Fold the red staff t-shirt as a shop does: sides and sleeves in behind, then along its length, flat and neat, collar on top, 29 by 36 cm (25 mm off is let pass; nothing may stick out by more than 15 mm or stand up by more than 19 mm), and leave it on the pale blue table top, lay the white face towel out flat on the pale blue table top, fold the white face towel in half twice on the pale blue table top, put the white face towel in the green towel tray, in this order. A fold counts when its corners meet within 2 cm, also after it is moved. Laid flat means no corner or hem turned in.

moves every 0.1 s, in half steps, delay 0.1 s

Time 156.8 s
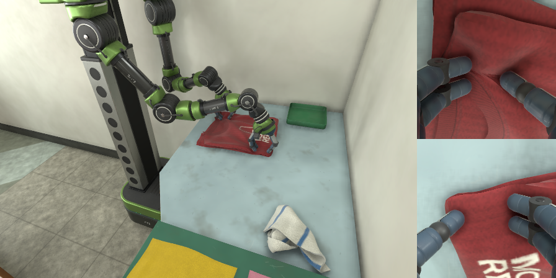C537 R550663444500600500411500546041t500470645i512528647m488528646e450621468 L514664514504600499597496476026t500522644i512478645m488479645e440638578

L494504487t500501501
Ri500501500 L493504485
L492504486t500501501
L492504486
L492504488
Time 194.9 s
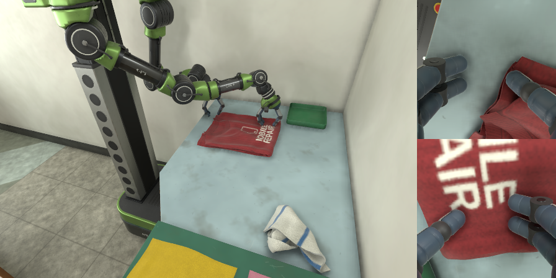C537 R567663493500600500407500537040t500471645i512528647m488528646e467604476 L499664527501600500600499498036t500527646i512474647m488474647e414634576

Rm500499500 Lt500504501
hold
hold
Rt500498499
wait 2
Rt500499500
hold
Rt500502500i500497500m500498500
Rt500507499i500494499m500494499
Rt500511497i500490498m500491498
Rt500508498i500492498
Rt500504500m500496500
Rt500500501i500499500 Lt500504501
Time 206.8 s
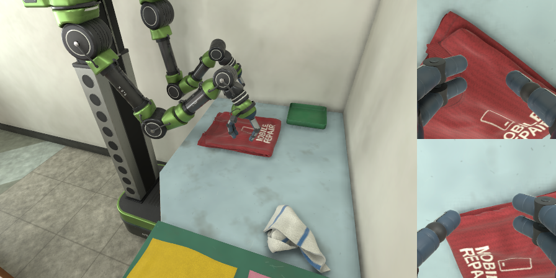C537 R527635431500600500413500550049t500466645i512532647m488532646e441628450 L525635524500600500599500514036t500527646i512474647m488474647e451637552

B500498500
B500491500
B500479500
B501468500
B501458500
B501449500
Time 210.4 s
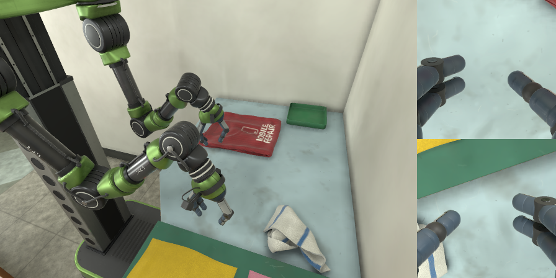C537 R495635343500600500419500559049t500466645i512532647m488532646e410627365 L499637427500600500600500505040t500529646i512472647m488472647e425636463

R498502467500526500500 L542516397499520498500
R498502467500526500500 L542516397498522499500
R498502467500526500500 L542514397498522499500
R498502467500526500500 L542514397498522501500
R499502469500526500500 L542514397500522500500
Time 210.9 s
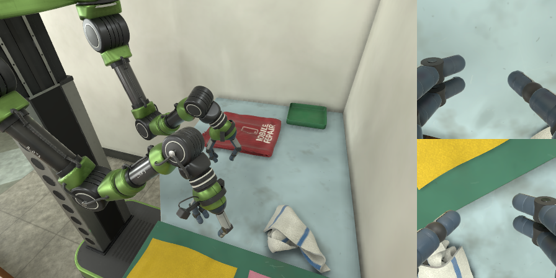C537 R496636336500600500432500573049t500466645i512532647m488532646e412626364 L508641405500600500599500490040t500529646i512472647m488472647e434632453

R499500469498526501500 L542514397499520498500
R498500467498526501500 L542514397498520499500
R498500467498526501500 L542514397498520499500
R498502467500526500500 L542514397498522499500
R499502469500524500500 L543514399499522498500
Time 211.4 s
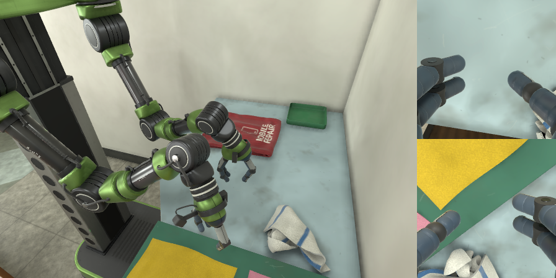C537 R496637329500600500447500585049t500466645i512532647m488532646e414625361 L517644383500600500597500475040t500529646i512472647m488472647e443624441

R500502471499524498500 L539514407499520498500
R499502475500520500500 L535512416499518498500
R499500482500516500500 L525508438498512499500
R498498488500510500500 L517504459498508499500
L509500481
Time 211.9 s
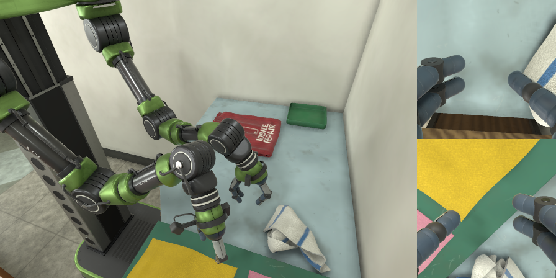C537 R496637323500600500461500592049t500466645i512532647m488532646e416623359 L525647364500600501592500462040t500529646i512472647m488472647e450615430

hold
hold
L498498501
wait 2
L501502498501502502500
L506508492501502504500
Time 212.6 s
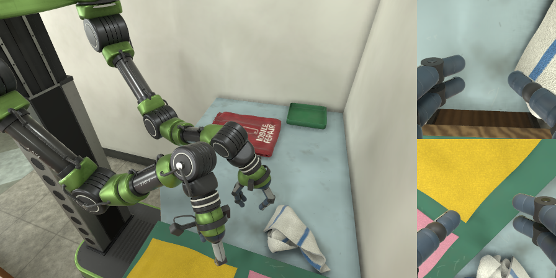C537 R496637322500600500463500593049t500466645i512532647m488532646e416623359 L526648361500600500592500460040t500529646i512472647m488472647e451613429

R498498501500502500500 L513518481502500508500
L519528473503500510500
L520540475
L514546483501500504500
R499498502 L507542494
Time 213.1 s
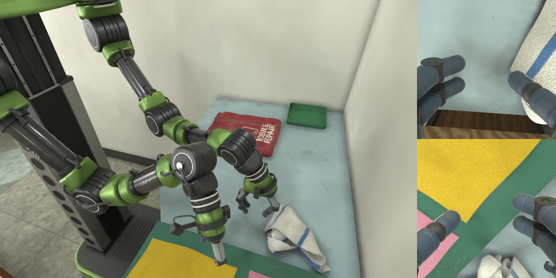C537 R496637322500600500464500593049t500466645i512532647m488532646e416623359 L529652357495600502591505460040t500529646i512472647m488472647e455607425

L504530499
L502520501
L502514501
L502512501
L502514501
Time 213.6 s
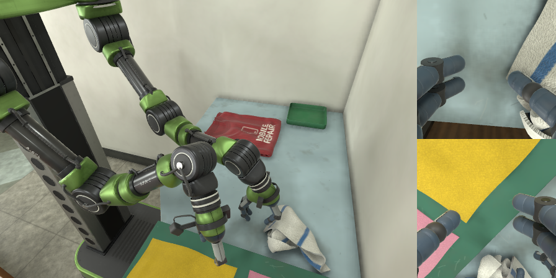C537 R496637322500600500464500593049t500466645i512532647m488532646e416623359 L530659356495600502591505460040t500529646i512472647m488472647e456606424

L502516501
L502516501
L502518501
L502518501
L502514501
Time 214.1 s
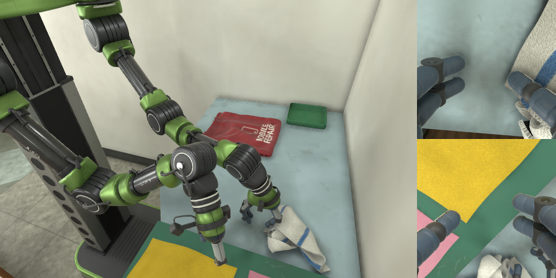C537 R496637322500600500464500593049t500466645i512532647m488532646e416623359 L531663356495600502591505460040t500529646i512472647m488472647e457605424

L501510502
hold
L499504502
hold
hold
Lt500502501
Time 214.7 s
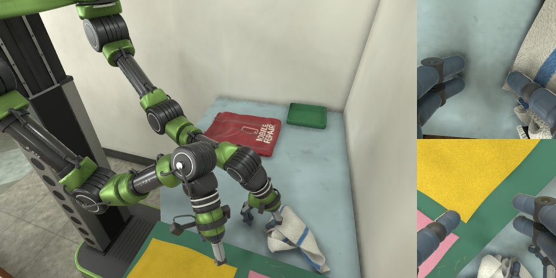C537 R496637322500600500464500593049t500466645i512532647m488532646e416623359 L532664356496600502592505460038t500528645i512472647m488472647e457605424

hold
L495502504t500503501
L492502507
L485502511500498500500
L476504518t500503500
L468504524502496501500
L461504529502494501500
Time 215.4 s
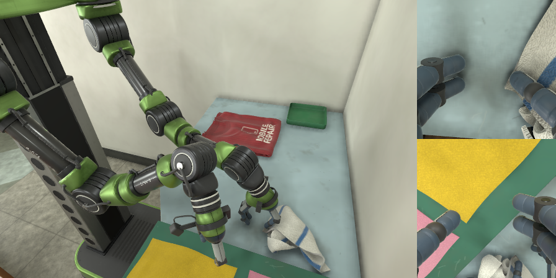C537 R496637322500600500464500593049t500466645i512532647m488532646e416623359 L530664357496600501592504461042t500532646i512472647m488472647e456607425

L455504532t500499500
L454504533501494502500t500498500
L455502537501494502500t500497500
L457502538501492502500
L460502539t500497500
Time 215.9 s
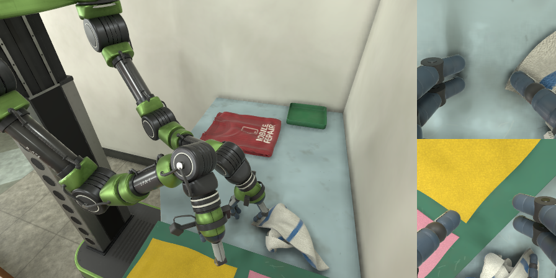C537 R496637322500600500464500593049t500466645i512532647m488532646e416623359 L522664363496600501593504465042t500531645i512472647m488472647e449616431

L460502541502494501500t500497500
L461504543502492501500
L463504543502492501500
L463502543501492502500
L463502543501492502500
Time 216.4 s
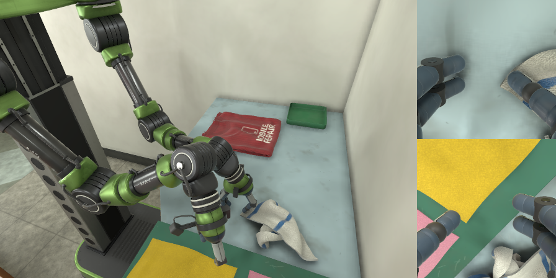C537 R496637322500600500464500593049t500466645i512532647m488532646e416623359 L515664371496600502595504470039t500529645i512472647m488472647e442623437

L465502542
L468504539502494501500
L474502533502494501500
L480502525
L486504517
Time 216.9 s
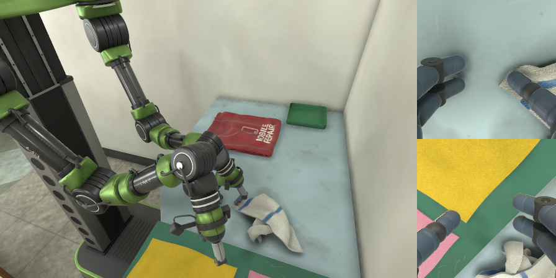C537 R496637322500600500464500593049t500466645i512532647m488532646e416623359 L509664379496600502596504474039t500528645i512472647m488472647e436628443

L490502509
hold
Lt500500501
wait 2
L493504506
L491504511t500500499
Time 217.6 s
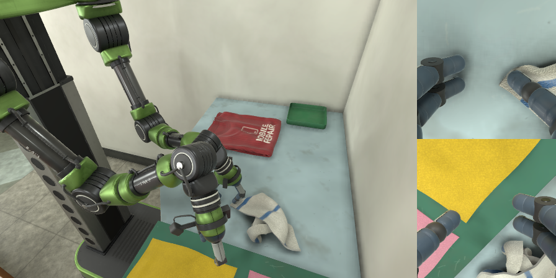C537 R496637322500600500464500593049t500466645i512532647m488532646e416623359 L507664380496600502597504475039t500529646i512472647m488472647e435629445

L485504521501498502500
L480504529
L472502540501496502500
L468502545501496502500
L466502548501496502500
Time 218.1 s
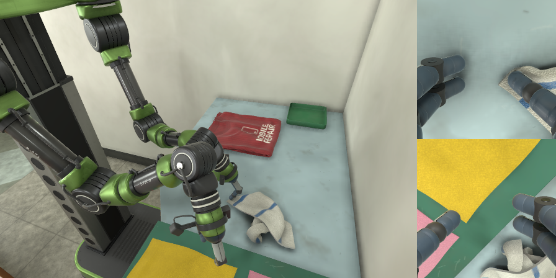C537 R496637322500600500464500593049t500466645i512532647m488532646e416623359 L504664385496600502597504476039t500529645i512472647m488472647e433630448

L466502548501496502500t500500501
L466502548501496502500
L467502550501496502500
L468504552501496502500
L470504553
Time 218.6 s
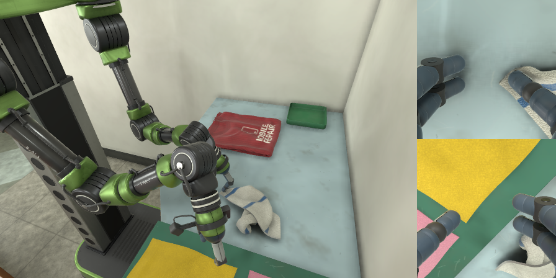C537 R496637322500600500464500593049t500466645i512532647m488532646e416623359 L498664394496600501598505479040t500529646i512472647m488472647e426634455

L474504554502496501500
L476504553
L479504554502496501500
L479504556
L479504556501496502500
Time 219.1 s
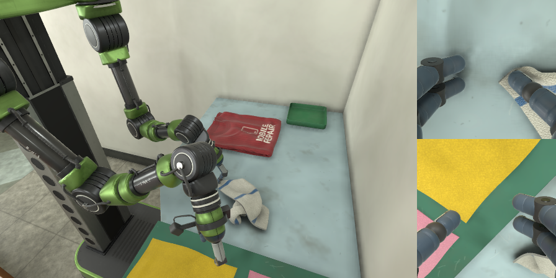C537 R496637322500600500464500593049t500466645i512532647m488532646e416623359 L494664405496600502598504481040t500529646i512472647m488472647e420637462

L479504556t500500499
L480504552
L483504547501498502500
L488502535
L491502526
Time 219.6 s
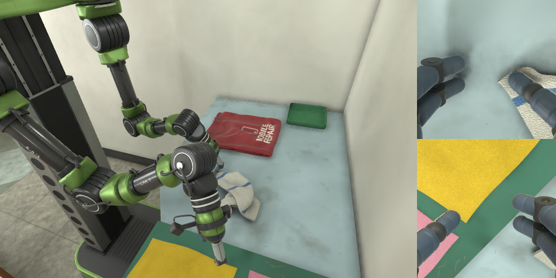C537 R496637322500600500464500593049t500466645i512532647m488532646e416623359 L491665415496600501598504483040t500529645i512472647m488472647e414638469

Lt500500501
hold
L495502504
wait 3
R502500506i500501500 L497502503t500505501i500495500m500495500
R506500513 L497500503t500506501
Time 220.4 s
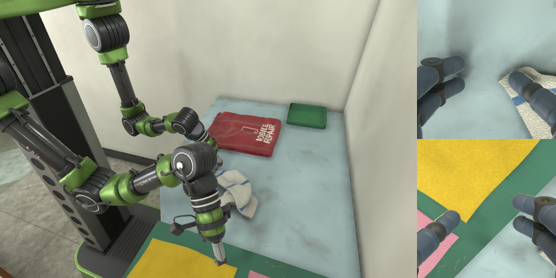C537 R496637322500600500464500593049t500466645i512532647m488532646e416623359 L490664417496600501598504483040t500529645i512472647m488472647e412638471

R516500526 L497496503t500507500
R527500540500498500500 L499492502t500506500
R536500552 L498488501t500505500
R541500559 L498484501
R542502564500498500500 L498482501t500499500
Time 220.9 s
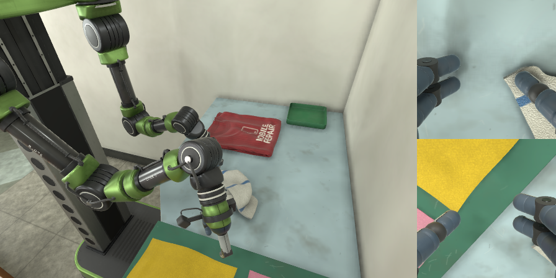C537 R500638328500600500463500593049t500466645i512533647m488532646e419621361 L490663417495600502598505483052t500536646i512468647m488468647e413638470

R545502566 L500480500t500497500
R542508564 L501482498
R544514564499498498500 L505484496499500498500
R542522563 L508486493
R541528561 L510488493499500496500
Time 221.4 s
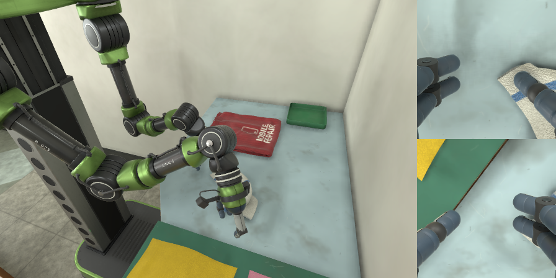C537 R510639341500600500462500593049t500466645i512533647m488532646e424618366 L490660417495600502598505483050t500535646i512467647m488468647e414638469

R539530559500498500500 L512488490
R538534557 L514490490499500496500
R538536557 L515490489499500496500
R538536557 L515490489499500496500
R535534552 L514490490499500496500
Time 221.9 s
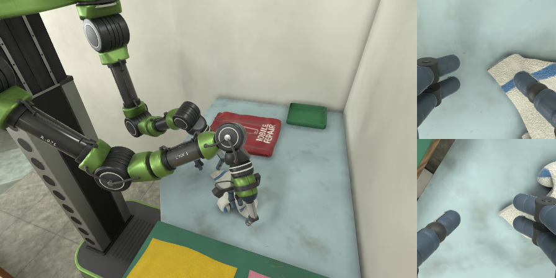C537 R518646353499600500461500592049t500466645i512533647m488532646e429614371 L493658415497600501598503483050t500535646i512467647m488468647e416638467

R531530547499498498500 L512490492499500496500
R523522535 L510492493
R514514525
R506506513 L503498497499498498500
R501502504502500499500
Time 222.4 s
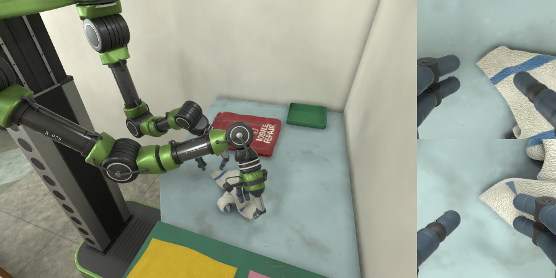C537 R525652362500600499460501592049t500466645i512533647m488532646e433611376 L496656413499600500599501483050t500535646i512467647m488468647e418637466

R498500501
hold
hold
R498500499500504500500 L496498501500502500500
R498500501500510500500 L496500499
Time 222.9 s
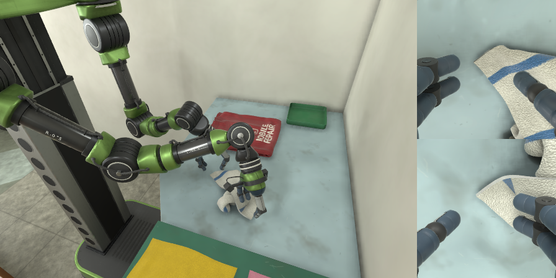C537 R525653363500600500460500592049t500466645i512533647m488532646e433610376 L497656413500600500599500484050t500535646i512467647m488468647e418637466

R498504501500520500500 L498500499500504500500
R496506501502530499500 L497502497499506498500
R496508501502536499500 L497502497499506498500
R496508501504540501500 L497502497499508498500
R496508501502540501500 L496500495
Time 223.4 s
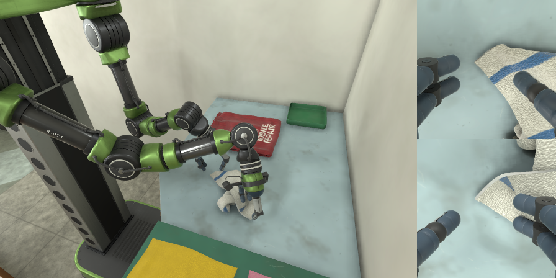C537 R525654363500600501477499597049t500466645i512533647m488532646e435609376 L496657413501600500598499480050t500535646i512467647m488468647e418637466

R496508501502540499500 L496502495499508498500
R496508501502540499500 L496502495499506498500
R497510503502540499500 L497502497499508498500
R497510503504540501500 L497502497
R496512501504540501500 L497506497500508500500
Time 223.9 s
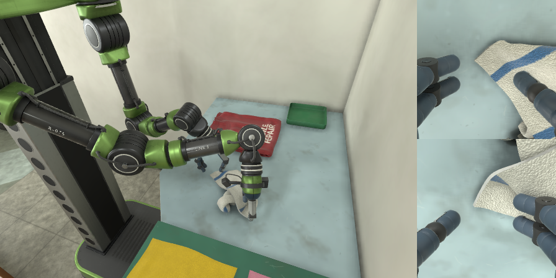C537 R525656364501600503506497600049t500466645i512533647m488532646e439604376 L496657412502600500597498475050t500535646i512467647m488468647e417637466

R496518501502536501500 L497514497500506500500
R496526501502530499500 L495522497500506500500
R496528501 L496524499
R498522499502510499500 L498522499
R498514499 L498514501
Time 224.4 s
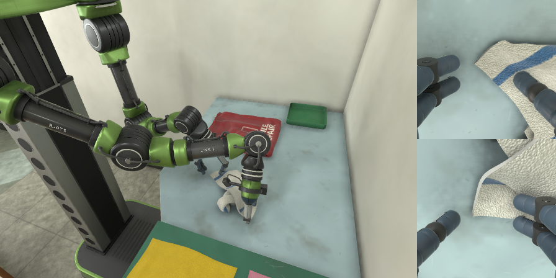C537 R525661364501600504528495596049t500466645i512533647m488532646e442599376 L496661411502600500596498471050t500535646i512467647m488468647e416638468

R498510499 L498510501
R498510501 L498510501499500498500
R496510501 L498510499
R496512501 L498512499
R496510501 L498512499
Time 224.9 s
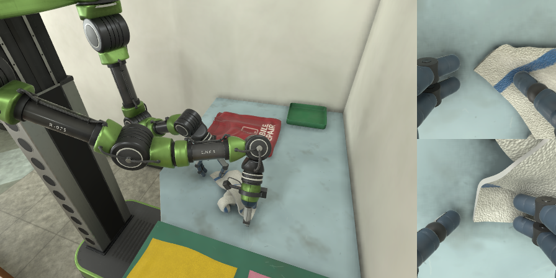C537 R525664364501600505529495596049t500466645i512533647m488532646e443598375 L496664411502600499596498471050t500535646i512467647m488468647e415638468

R498510501 L498510501
R498508499 L498508501
R498508499
Lm500499500
Rt500499500 Lt500499499
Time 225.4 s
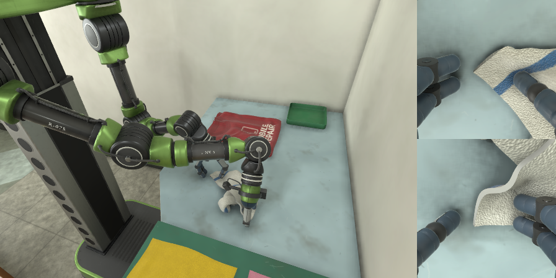C537 R525665364502600505529495596049t500467645i512533646m488533646e443598375 L495665411503600499596497471050t500535646i512468647m488468647e414638469

hold
Li500499500
Rm500501500
Rt500504500i500496500m500495500 Lt500496500i500505500m500505500
L498506501
hold
Rt500504500i500496500m500495500 Lt500496500i500505500m500505500
Rt500504500m500495500
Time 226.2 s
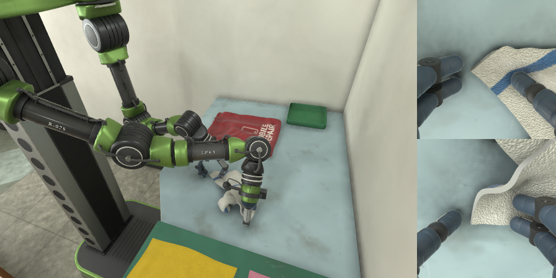C537 R525665364501600505529495596045t500469645i512532646m488529646e444598375 L496665411502600499596497471044t500532645i512471646m488470646e414638469

Rt500504500i500501500 Lt500496500i500504500m500505500
Rt500504500m500495500 Lt500496500i500504500m500505500
Rt500504500i500501501m500495500 Li500504500
Rt500504500i500501501m500495500 Lt500496500i500504500m500504500
Rt500504500m500495500 Li500504500m500504500
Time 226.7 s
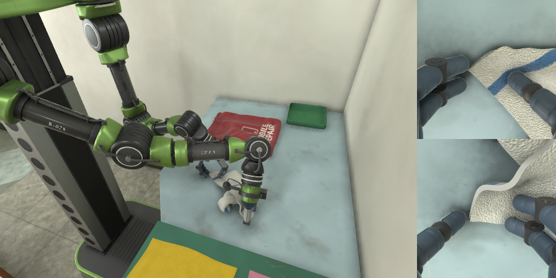C537 R525665364501600505529495596038t500473645i512532646m488524647e443598375 L496665411503600499596497471036t500529645i512476646m488475646e414638469

Rt500504501m500495500 Lt500496500i500504500m500504500
Rt500504501m500494500 Li500504500m500504500
Rt500504501 Lt500501500i500504500m500504500
Rt500506500m500494500 Li500504500m500504500
Rt500506499m500493499 Li500504500m500504500
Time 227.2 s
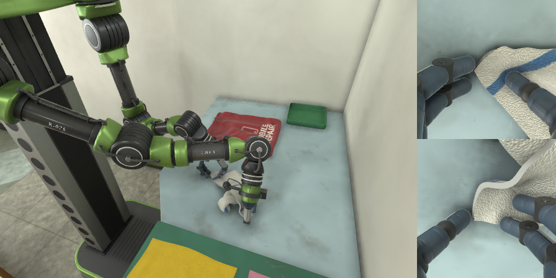C537 R525665364501600505529495596032t500477646i512532646m488519647e443598375 L496665411503600499596497471029t500527645i512482646m488480646e414638469

Rt500507499m500493499 Li500504500m500504500
Rt500506500m500497499 Lt500501501i500504501m500504501
R496506499498500501500t500505500 Li500504501m500504501
Rt500505500 Li500505500m500505500
Rt500505500 Li500506500m500506500
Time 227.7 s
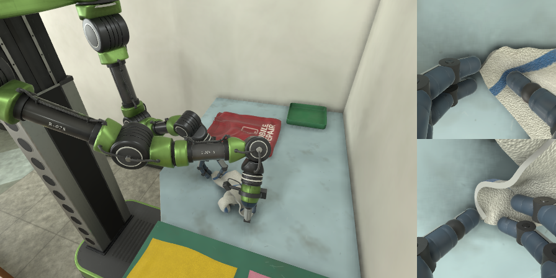C537 R525665364502600505529494596021t500486646i512530646m488518647e443598375 L495665411503600499596497471025t500528645i512487647m488485647e414638469

Rt500505500m500498500 Lt500501500i500506499m500506499
Rt500505500 Li500506500m500505500
Rt500505500 Li500505500m500505500
Rt500505500 Li500505500m500505500
Rt500505500 Li500505500m500505500
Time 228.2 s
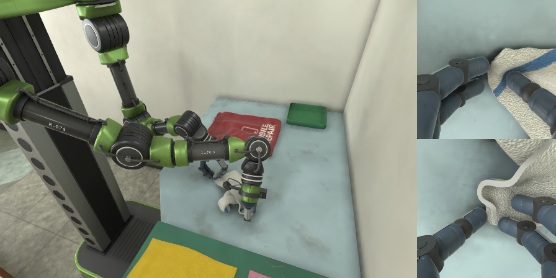C537 R525665364502600505529495596015t500493646i512530646m488518647e443598375 L496665411503600499596497471017t500527645i512494647m488492647e414638469

Rt500506497i500496500m500493498 Li500505500m500505500
Rt500518489i500485497m500482493 Li500501500m500501500
Rt500528480i500475493m500473488 Lt500487497i500510495m500509495
Rt500528479i500474491m500472486 Lt500474490i500518489m500518489
Rt500525482i500479493 Lt500466484i500524484m500524485
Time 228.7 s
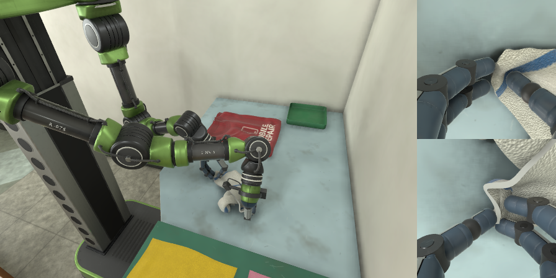C537 R525665364502600505529495596000t500502642i512522644m488515646e443598375 L496665411503600499596497471010t500526645i512500646m488498646e414638469

Li500521487
Lm500513493
Rm500472487
hold
Lt500474487m500510493
hold
Rt500524482
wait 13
R497502497 L498498501
R497498497 L498494501
R495488497 L498484501m500511493
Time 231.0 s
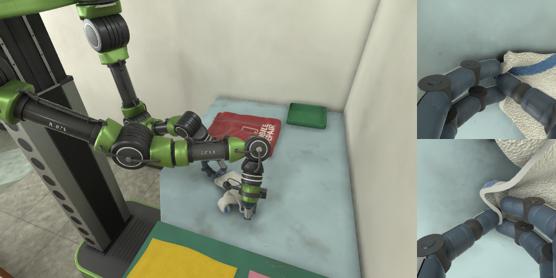C537 R525665364502600505529495596000t500503641i512521644m488515646e443598375 L496666411502600499596497471000t500517642i512504644m488513639e414638469

R495478497 L498476501i500521486
R493468498498506501500 L500466500
R491462498496510501500 L502462499501500502500
R489460499496516501500 L502460501
R489460497494518502500 L505458503
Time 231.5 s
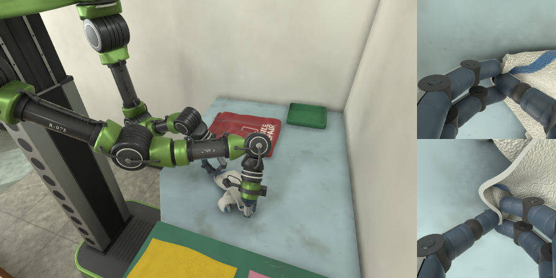C537 R524661364501600504531496595000t500503641i512520644m488514646e443599375 L496661411502600499596498471000t500516642i512504644m488513640e416638468

R489462497494520502500 L503462503501500502500
R489466497494518502500 L503466503
R491474497496514501500 L502474501501500502500
R493482498498510501500i500481493 L501482502
hold
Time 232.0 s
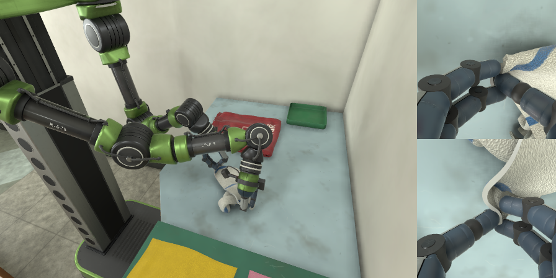C537 R523654363500600500543500590000t500503641i512520644m488514646e443598376 L497654412500600500596499471000t500516642i512504644m488513640e419637465

R496494499
hold
hold
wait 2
R498494501 L500492500
R498484501e504478499 L498484501e503484497
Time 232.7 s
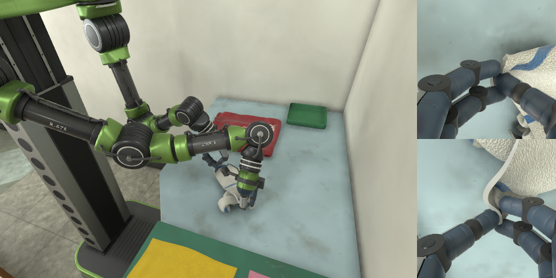C537 R522652363500600500545500589000t500503641i512520644m488514646e443598376 L497653412500600500596500471000t500516642i512504644m488513640e420637465

R498470501e504464499 L498470501e503470497
R498456499e504450499 L498458499e502454499
R496446499e504444499 L498446499e503448497
R496434499e504440499 L498434499e507444496
R496434499e504440499 L498434501e507444496
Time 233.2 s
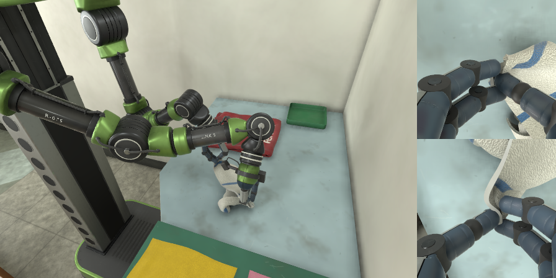C537 R522645363500600500545500589000t500503641i512520644m488514646e444592376 L497645412500600500596500471000t500516642i512504644m488513640e420631465

R498438499e504440499 L498438501e505444496
R498444499e504440499 L498444501e503446497
R498444501e504440499 L498444501e503446497
R496442501e504442499 L498444501e503446497
R496444501e504442499 L498446501e502446499
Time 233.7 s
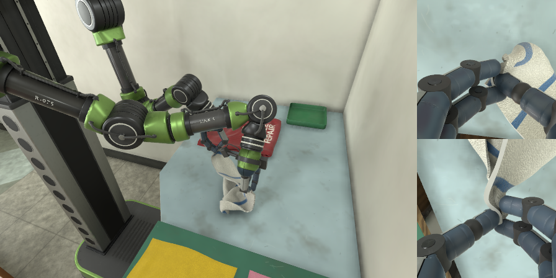C537 R522632363500600500545500589000t500503641i512520644m488514646e444580376 L497632412500600500596500471000t500516642i512504644m488513640e421619464

R496444499e504442499 L498446499e502446499
R498444499e504440499 L496444499e502446499
R498442499e504440499 L496444499e503446497
R498446499e504440499 L498446501e502446499
R496444501e504440499 L498444501e503444497
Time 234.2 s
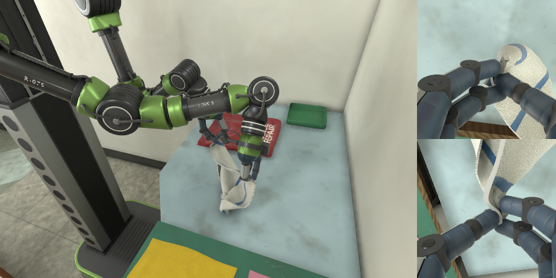C537 R522621363500600500545500589000t500503641i512520644m488514646e444569376 L497621412500600500596500471000t500516642i512504644m488513640e421608464

R496446501e504440499 L498446501e502444499
R496444501e504440499 L498444501e504444499
R496444499e504440499 L498446501e502444499
R498442499e504438499 L498444499e503444497
R498442499e504438499 L498442499e503444497
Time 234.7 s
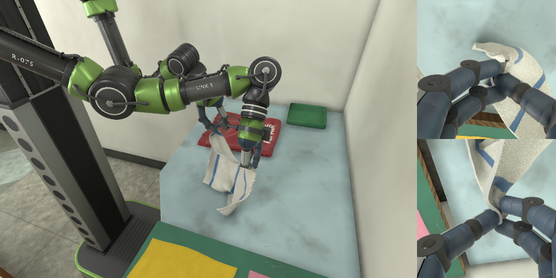C537 R522610363500600500545500589000t500503641i512520644m488514646e443557376 L497610412500600500596500471000t500516642i512504644m488513640e420597464

R498446499e504438499 L498446499e502444499
R496456501e504440499 L498456501e499446502
R496470501e504454499 L496470501e499460502
R496484501
hold
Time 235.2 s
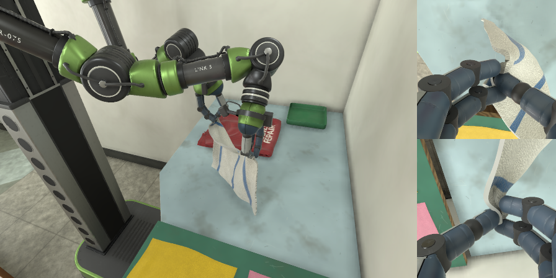C537 R522601363500600500545500589000t500503641i512520644m488514646e443546376 L497601412500600500596500471000t500516642i512504644m488513640e420585465

hold
R498496499
hold
hold
hold
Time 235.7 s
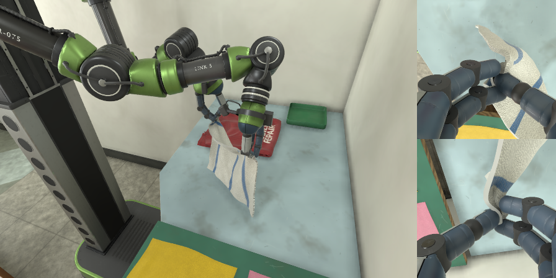C537 R522600363500600500545500589000t500503641i512520644m488514646e443545376 L497600412500600500596500471000t500516642i512504644m488513640e420585465

hold
hold
R498496499499502498500 L502496499
R501492496501504496500 L508492500499498498500
R503488489499510490500 L519488501499498496500
